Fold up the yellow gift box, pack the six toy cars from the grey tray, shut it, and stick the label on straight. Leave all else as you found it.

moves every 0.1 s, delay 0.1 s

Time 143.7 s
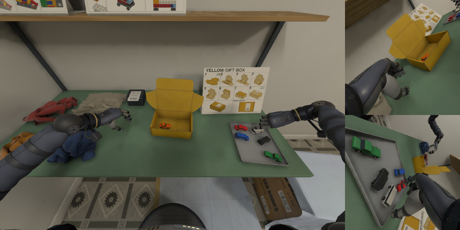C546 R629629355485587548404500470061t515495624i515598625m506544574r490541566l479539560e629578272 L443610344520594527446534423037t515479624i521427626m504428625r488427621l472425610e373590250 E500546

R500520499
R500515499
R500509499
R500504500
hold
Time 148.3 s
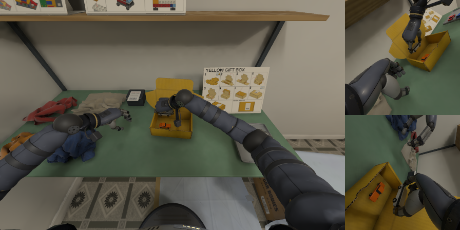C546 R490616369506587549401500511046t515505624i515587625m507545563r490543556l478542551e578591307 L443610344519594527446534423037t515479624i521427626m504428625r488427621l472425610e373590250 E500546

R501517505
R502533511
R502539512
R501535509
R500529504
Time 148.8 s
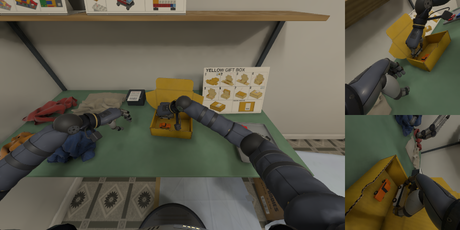C546 R491628373506587549401500511046t515505624i515587625m507545563r490543556l478542551e577595305 L443610344519594527446534423037t515479624i521427626m504428625r488427621l472425610e373590250 E500546

R500522501
R501517500
R501514500t501510500i500491500
R500509500t500503500i500497500
Rt500499500i500501500
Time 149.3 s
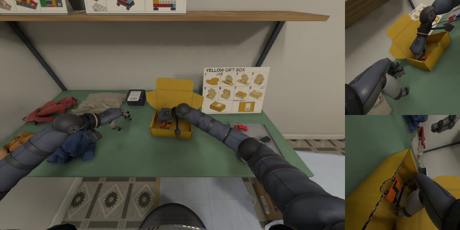C546 R491638374506587549401500511046t515505624i515587625m507545563r490543556l478542551e576599303 L443610344519594527446534423037t515479624i521427626m504428625r488427621l472425610e373590250 E500546

Rt500498500i500502500
Rt500497500i500503500
Rt500497500i500503500
Ri500504500m500500501r500500501l500500501
Rt500499500m500499505r500500503l500498503
R500499500m500499506r500499504l501497504
R500490500m500500506r500498507l500499503e503493503
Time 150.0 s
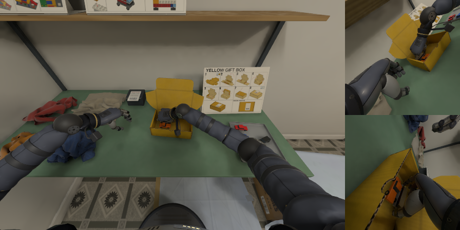C546 R491638374506587549401500511053t515500624i515593625m507544564r490542557l478542552e576600303 L443610344519594527446534423037t515479624i521427626m504428625r488427621l472425610e373590250 E500546

R501479499t500496500i500504500m500500506r500499504l501498503e505489506
R504464495t500495500i500505500m500500505r500500504l501498503
R509455490r500500502l501499503
R522457486m500500502r500500502
R535468483r500500502l500500501
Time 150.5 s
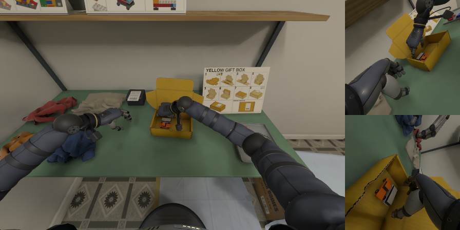C546 R494621371505587550401500511060t515496624i515598625m507544573r490541564l479538558e583592305 L443610344520594527446534423037t515479624i521427626m504428625r488427621l472425610e373590250 E500546

R546482484l500500501
R552493485r500499501l500500501
R554499485
R554500484
R554500484
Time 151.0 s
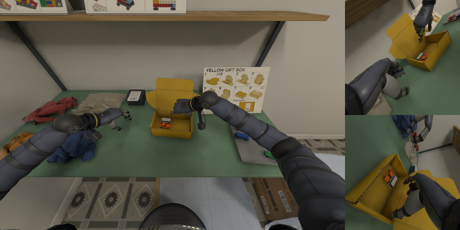C546 R519614363505587550401500511061t515495624i515598625m507544574r490540566l479539559e606589293 L443610344520594527446534423037t515479624i521427626m504428625r488427621l472425610e373590250 E500546

R554501485
R555502487499500500500
R555502489498500500500
R555504494495500500500
R555507499493500501500
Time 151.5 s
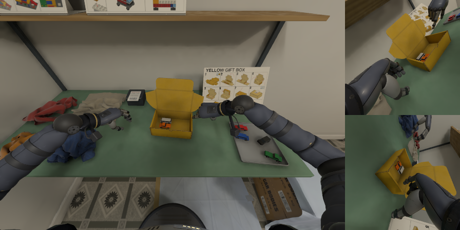C546 R546613356505587549401500511061t515495624i515598625m507544574r490540566l479539559e623584278 L443610344520594527446534423037t515479624i521427626m504428625r488427621l472425610e373590250 E500546

R556509504491500501500
R555510507490500501500
R555510508489500501500
R555510507489500501500
R555509507489500501500e500493504
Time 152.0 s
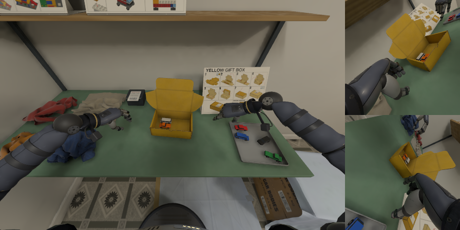C546 R575618357503594534401500511061t515495624i515598625m507544574r490540566l479539559e630578270 L443610344519594527446534423037t515479624i521427626m504428625r488427621l472425610e373590250 E500546

R555510507490500500500
R555510508490500500500
R550510507490500500500
R531506504493500500500
R511503501
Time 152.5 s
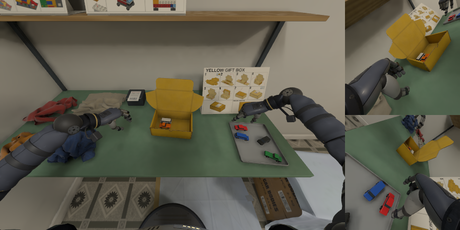C546 R604622360501599516401499511061t515495624i515598625m507544574r490540566l479539559e627577276 L443610344519594527446534423037t515479624i521427626m504428625r488427621l472425610e373590250 E500546

hold
hold
R499516500501501499500t500502500i500499500
R499530500501502499500t500506501i500494501m500500499r500500499l500501500
R499531500500502500500t500501500i500499500m499500500r500501500
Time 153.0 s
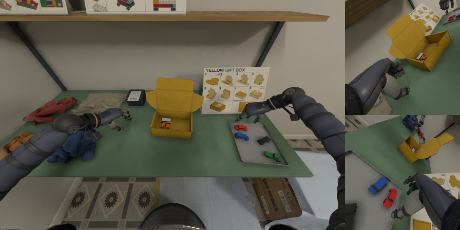C546 R607625361502599514401500511060t515496624i515598625m507544574r490540566l479539559e626577277 L443610344520594527446534423037t515479624i521427626m504428625r488427621l472425610e373590250 E500546

R499525500r500500501l500500501
R499520500m500500501r500500501
R500515500
R500509500
hold
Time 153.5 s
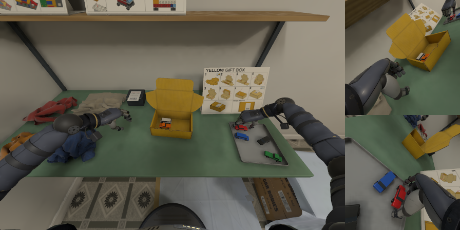C546 R607637360502599514401500513058t515497624i515596625m506544574r490540566l478539560e624582277 L443610344519594527446534423037t515479624i521427626m504428625r488427621l472425610e373590250 E500546

hold
Rt500505500i500496500
Rt500512500i500488500
Rt500512500i500488500
Rt500511500i500489500
Rt500502500i500498500m500500499r500500499l501500499
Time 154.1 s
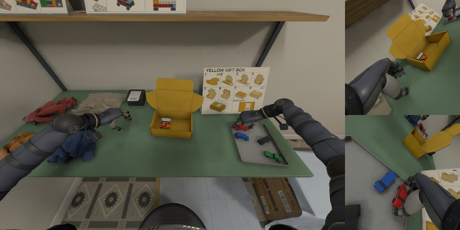C546 R607638360502599514401500513046t515505624i515588625m506544575r490540566l478539560e624583277 L443610344519594527446534423037t515479624i521427626m504428625r488427621l472425610e373590250 E500546

Rt500506501i501494501m500500497r500500497l501501498
R500497500t500511500i501490500l501500497
R499478500m500500497r500500497
R495458499t500512500i500489500m500500497r500500497l500500497
R481456497m500500497r500500497e509483496
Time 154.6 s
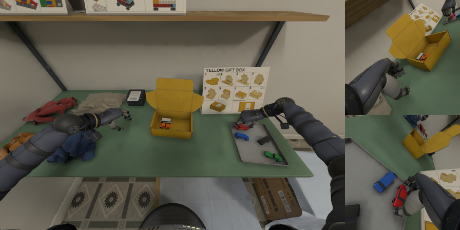C546 R606634360502599514401500513045t515506625i515588625m506544571r490540563l479539557e625581277 L443611344519594527446534423037t515479624i521427626m504428625r488427621l472425610e373590250 E500546

R464466496t501511500m500500497r500500497l501501498
R452480496i501488500m500500497r500500497l501501498
R446490496
R444494495m500500497r500501497l500500498
R444494494500499500500
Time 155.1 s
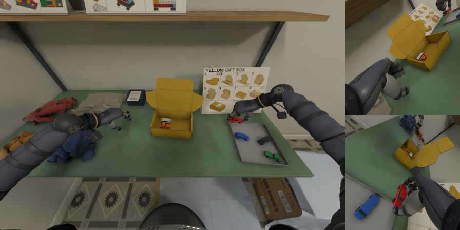C546 R587618359503599514401501513045t515506625i515588625m506544567r491540559l479540554e627577276 L443610344519594527446534423037t515479624i521427626m504428625r488427621l472425610e373590250 E500546

R444494494m500500497l500501498e491503513
R443495495e489503515
R444495495m500501498r499501499l500501499
R444496495
R444498495
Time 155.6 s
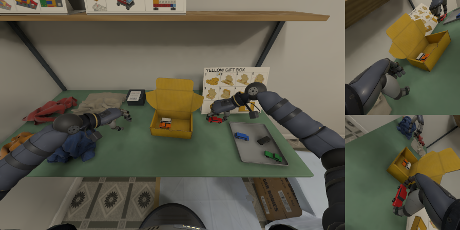C546 R557615356503599514401501512045t515506625i515588625m506544563r490541557l479541551e621579284 L443610344519594527446534423037t515479624i521427626m504428625r488427621l472425610e373590250 E500546

R444500495r500502499l500501499
R444502496
R444503496
R443504496e469505523
R443504496e466503523
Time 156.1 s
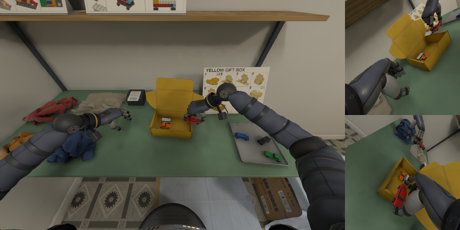C546 R527614353503599514401501512046t515506625i515588625m506545563r490543556l478542550e607584296 L443610344519594527446534423037t515479624i521427626m504428625r488427621l472425610e373590250 E500546

R444504495
R444503495
R444503496
R448504496
R467503497
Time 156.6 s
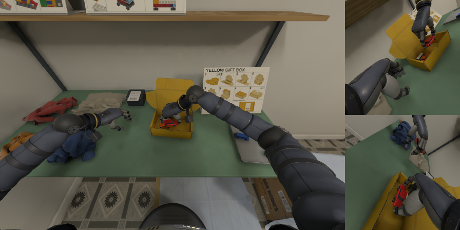C546 R496616351503599514401501512046t515506625i515588625m506545563r490543556l478542550e587586307 L443610344519594527446534423037t515479624i521427626m504428625r488427621l472425610e373590250 E500546

R489501499
hold
hold
hold
hold
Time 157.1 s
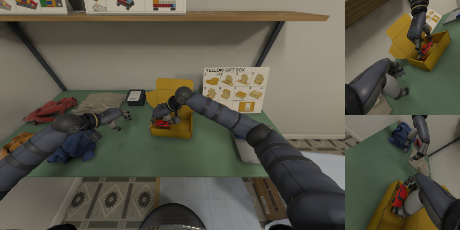C546 R488616350502599514401501512046t515506625i515588625m506545563r490543556l478542550e580586309 L443610344519594527446534423037t515479624i521427626m504428625r488427621l472425610e373590250 E500546

R501515509
R503530517
R502538514
R501537506
R500531500
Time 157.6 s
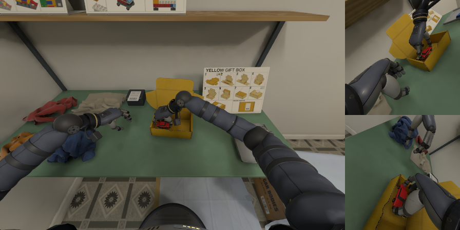C546 R488626355502599514401501512046t515506625i515588625m506545563r490543556l478542550e578590308 L443610344519594527446534423037t515479624i521427626m504428625r488427621l472425610e373590250 E500546

R500523499
R500518499
R501515500t500508500i501491500
R501509500t500503500i500497500
R500503500t500499500i500501500
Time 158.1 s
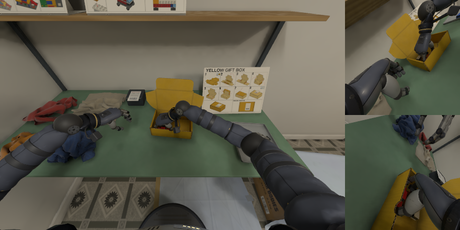C546 R489638355502599514401501512046t515506625i515588625m506545563r490543556l478542550e578595305 L443610344519594527446534423037t515479624i521427626m504428625r488427621l472425610e373590250 E500546

Rt500498500i500502500
Rt500497500i500503500
hold
Ri500502500m500500501r500499501l500499501
Rm500499503r500498502l500498502
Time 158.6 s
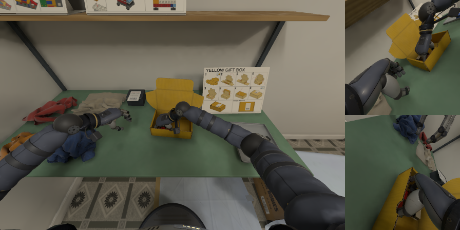C546 R489639355502599514401501512051t515502625i515592625m506545563r490543556l478542551e578595305 L443610344519594527446534423037t515479624i521427626m504428625r488427621l472425610e373590250 E500546

R500499500t500499500m500499506r500499504l500499503
R500490500m500500506r500497504l501498506
R501478500t500504500i500496500m500500509r500499508l501498507
R504464498t500511500i500488500e508482508
R510455497t500511500i500488500l500500503
R523457497t500501500i500499500
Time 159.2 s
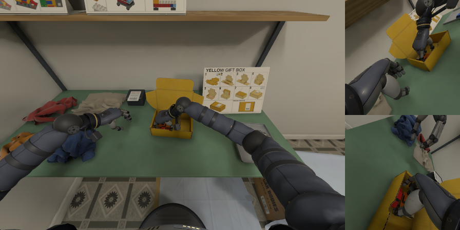C546 R489630355502599514401501512045t515506625i515587625m506544573r490540564l479539559e579591307 L443610344520594527446534423037t515479624i521427626m504428625r488427621l472425610e373590250 E500546

R537468498t500504500i500496500m500500499l500501500
R548482499t500501500m500499500
R553493500t500503500
R555499500t500503500
R555500501t500504500i500496500m500500499
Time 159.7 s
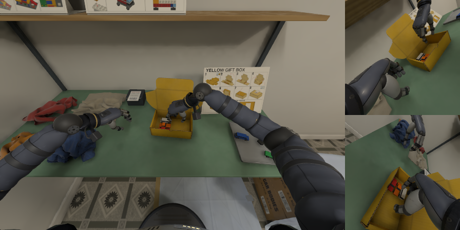C546 R512614354502599515401500512034t515512625i515579625m506543574r490540566l479540559e600584301 L443610344520594527446534423037t515479624i521427626m504428625r488427621l472425610e373590250 E500546

R555500501t500502500i500499500m500501500l500499500
R555500500t500503500i500497500
R555501500499504501500t500500499i500502500e533491473
R554502499500510501500t500500499
R549504497500517501500t500499500
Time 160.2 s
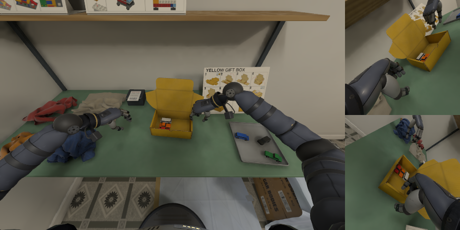C546 R539614355502599514401500514029t515516624i515576625m506544574r490540566l478539559e614582290 L443610344520594527446534423037t515479624i521427626m504428625r488427621l472425610e373590250 E500546

R542504495500522502500
R535505495500525503500
R530506495500525503500
R527507495500525503500
R526506495500525502500
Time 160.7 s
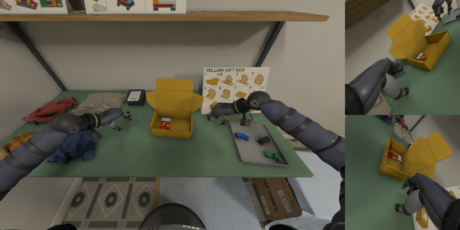C546 R561616352503599513414496551031t515515624i515578625m506544574r490540566l478539559e628578273 L443610344520594527446534423037t515479624i521427626m504428625r488427621l472425610e373590250 E500546

R526506495500525502500
R525506495500525503500
R525506495500525503500
R526506495500525503500
R526506495500526503500
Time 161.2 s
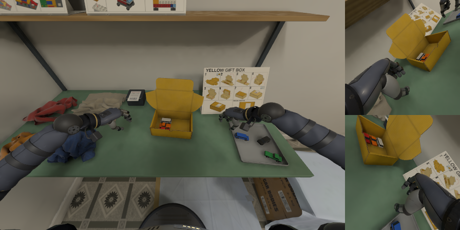C546 R574619350504599512447492584031t515515624i515578625m506544574r490540566l478539559e635574261 L443610344520594527446534423037t515479624i521427626m504428625r488427621l472425610e373590250 E500546

R525506495500526502500
R526506496500525502500
R526506496500525503500
R526506495500526503500
R525506495500525503500
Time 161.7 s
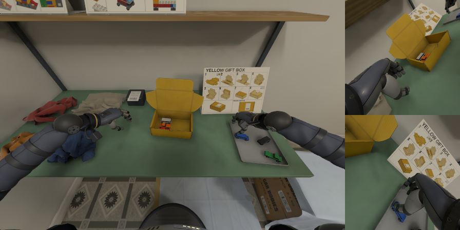C546 R589621347504599510492490599031t515515624i515578625m506544574r490540566l478539559e638570253 L443610344520594527446534423037t515479624i521427626m504428625r488427621l472425610e373590250 E500546

R525506495500525502500
R524506495500524502500
R515504497500515501500
hold
hold
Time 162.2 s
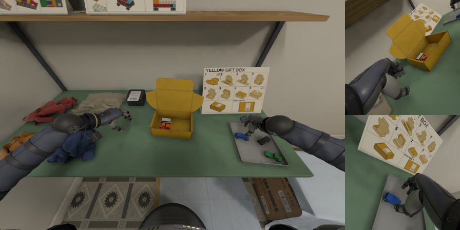C546 R601623345503600509533490594031t515515624i515578625m506544574r490540566l478539559e638569251 L443610344519594527446534423037t515479624i521427626m504428625r488427621l472425610e373590250 E500546

hold
hold
R499516501500501500500
R499529501500502500500e497509505
R499531501e497510504
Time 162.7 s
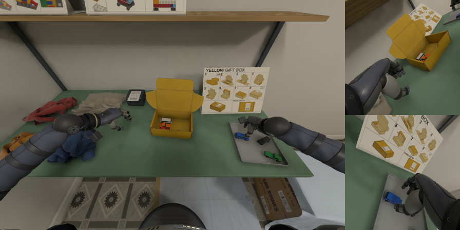C546 R600628345504600509534491594031t515515624i515578625m506544574r490540566l478539559e638571252 L443610344519594527446534423037t515479624i521427626m504428625r488427621l472425610e373590250 E500546

R500524501500501500500
R499520499
R500515499
R500510500
hold
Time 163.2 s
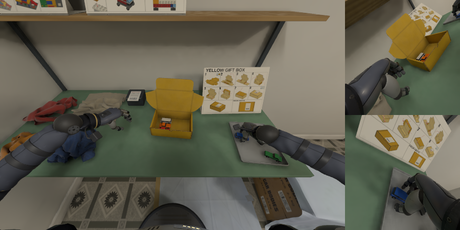C546 R600638345504600509535491593031t515515624i515578625m506544574r490540566l478539559e636575253 L443610344519594527446534423037t515479624i521427626m504428625r488427621l472425610e373590250 E500546

hold
Rt500505500i500496500
Rt500512500i500488500
Ri500488500
Rt500512500i500487500
Rt500509500i500494500
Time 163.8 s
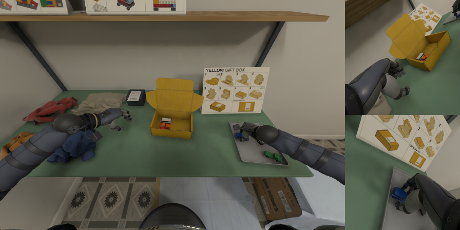C546 R600638345504600508535491593019t515523625i515569626m506544574r490540566l478539559e636576253 L443610344520594527446534423037t515479624i521427626m504428625r488427621l472425610e373590250 E500546

Rt501500500i500498500
Rt501504498i501495498m500500499
Rt501508498i502490497m500500497r500500497l501501498
R500499500t501511497i502488496
R499480500i501490497m500500497r500500497l501501497
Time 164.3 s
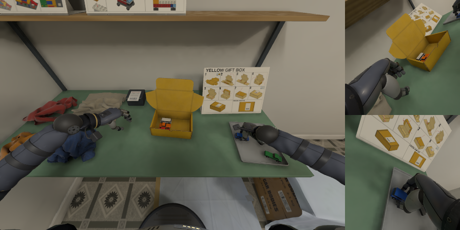C546 R600638345504600508535491593014t515525624i516564625m506544573r490540564l479539558e636576253 L443610344519594527446534423037t515479624i521427626m504428625r488427621l472425610e373590250 E500546

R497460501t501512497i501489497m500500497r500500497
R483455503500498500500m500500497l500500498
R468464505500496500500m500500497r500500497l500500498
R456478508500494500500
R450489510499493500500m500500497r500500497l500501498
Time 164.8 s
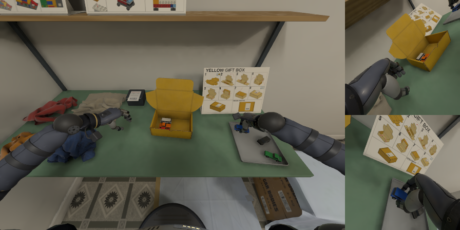C546 R591620347503600509532490594013t515526624i515564625m507544568r490540560l479540555e636574257 L443610344519594527446534423037t515479624i521427626m504428625r488427621l472425610e373590250 E500546

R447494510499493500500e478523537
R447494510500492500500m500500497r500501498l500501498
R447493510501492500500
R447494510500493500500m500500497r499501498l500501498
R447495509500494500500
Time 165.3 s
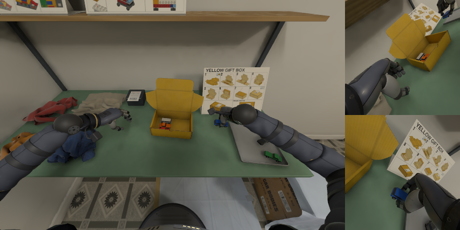C546 R563616352502600509518491598013t515526624i515564625m507544565r490541557l478541552e624586275 L443611344519594527446534423037t515479624i521427626m504428625r488427621l472425610e373590250 E500546

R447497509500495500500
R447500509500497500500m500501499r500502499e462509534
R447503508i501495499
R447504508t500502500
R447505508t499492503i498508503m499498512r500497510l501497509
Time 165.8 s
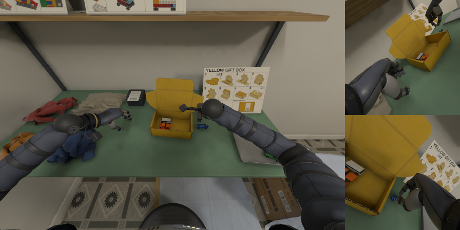C546 R534615357502600509512491599000t516537621i517553622m507545562r490543556l478542551e603592294 L443611344519594527446534423037t515479624i521427626m504428625r488427621l472425610e373590250 E500546

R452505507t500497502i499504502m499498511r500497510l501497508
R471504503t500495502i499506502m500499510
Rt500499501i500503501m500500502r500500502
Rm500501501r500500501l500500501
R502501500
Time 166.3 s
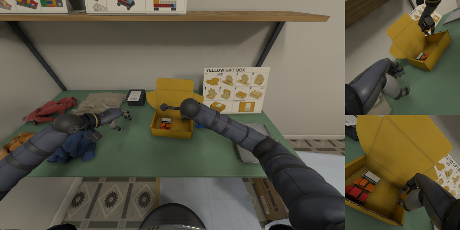C546 R518616359502600509512491599005t515532624i516560625m506543573r490540565l479539559e586595302 L443610344519594527446534423037t515479624i521427626m504428625r488427621l472425610e373590250 E500546

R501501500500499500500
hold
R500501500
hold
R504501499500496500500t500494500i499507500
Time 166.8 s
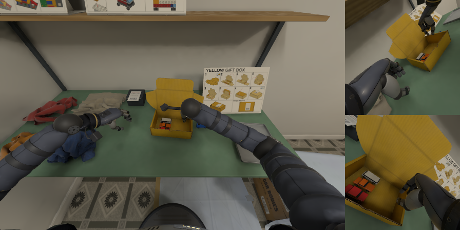C546 R518616359502600509512491599006t515532625i516561626m506544574r490540566l479539560e587595302 L443611344520594527446534423037t515479624i521427626m504428625r488427621l472425610e373590250 E500546

R510500498501488498500t500485500i499516500
R516500497501482497500t500478500i499523500
R518500496501480497500t500474500i500526500
R518500496501480498500t500477500i500522500
R517499496501480498500
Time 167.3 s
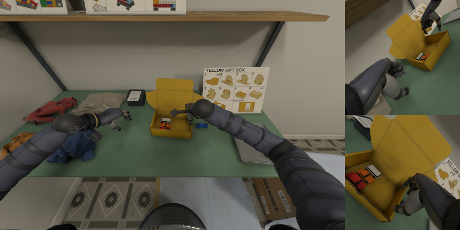C546 R526616358503599511481490598050t515503625i515592626m506544574r490540566l479539560e600592296 L443610344520594527446534423037t515479624i521427626m504428625r488427621l472425610e373590250 E500546

R517500496501480498500i500505499
R518500496501480497500
R518500497500480497500
R517499497500480498500
R517500497501480498500
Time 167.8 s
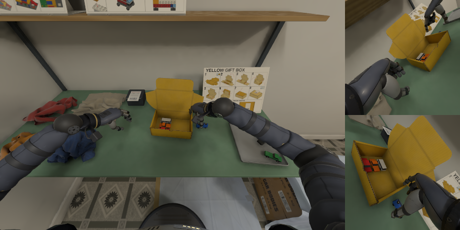C546 R534615356504599514449490586060t515496625i515597625m506544574r490540566l479539560e611588290 L443610344520594527446534423037t515479624i521427626m504428625r488427621l472425610e373590250 E500546

R518500497501479497500
R518501497501479497500
R516501498501480498500
R514503500501480498500
R512505503501480497500
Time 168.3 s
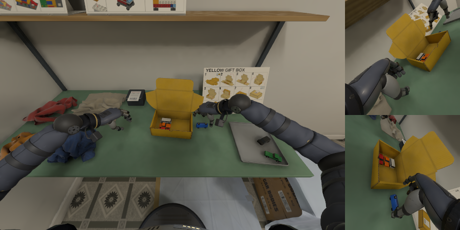C546 R543615355503598517421492560060t515496625i515597625m506544574r490540566l479539560e621581283 L443610344519594527446534423037t515479624i521427626m504428625r488427621l472425610e373590250 E500546

R510507505501480497500
R508509508501480497500
R506511510501479497500
R504513513501479497500e489502513
R502515514501480497500e486502516
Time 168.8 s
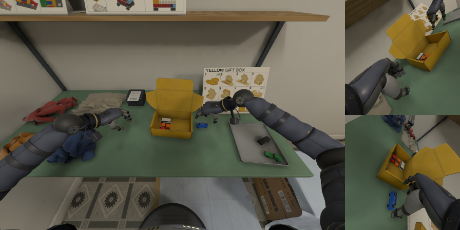C546 R547619359501598519404496526060t515496625i515597625m506544574r490540566l479539560e620580284 L443610344519594527446534423037t515479624i521427626m504428625r488427621l472425610e373590250 E500546

R501515515501480497500
R501512512501483497500
R501507506
hold
R500501499500500500500
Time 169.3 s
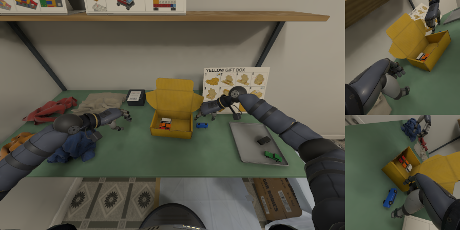C546 R548624364500598521400500501060t515496625i515597625m506544574r490540566l479539560e614582291 L443611344519594527446534423037t515479624i521427626m504428625r488427621l472425610e373590250 E500546

hold
hold
R501515500i500498501
R501527499t500505501i500493501m500500499r500500499l500501499
R501529499t500501500i500498500m500499500r500501500l500501500
